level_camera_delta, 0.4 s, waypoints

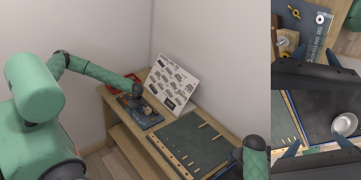R 499 1011 598, 0 100 0, 53 0 -85, 110. L 12 1151 1116, -1 100 0, -84 -1 -55, 70. Camera 1210, 0 65 76, 100 -1 0

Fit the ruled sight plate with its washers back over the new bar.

R500500500500500500500 L499528500500500500500
